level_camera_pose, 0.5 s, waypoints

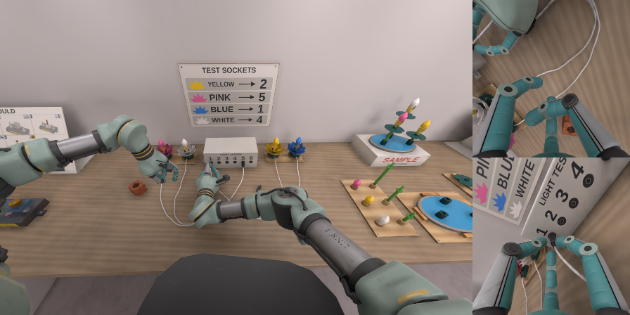R -116 528 505, -3 14 99, 0 99 -14, 17, tips 0 -17 147, 14 8 147, -15 9 147. L -263 488 397, 17 98 5, 4 4 -100, 36, tips 0 -29 103, 22 -12 147, -22 -12 147. Base. Head 5 42. Camera 1437, 0 67 74, 100 0 0
R471632376497514599500599486017t500500500i500500500m500500500 L434622349517598505504504400036t500500500i500500500m500500500 B500500500 E500500

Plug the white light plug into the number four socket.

R480619360497514599500599486018 L453624350503600505518505402036t500501500
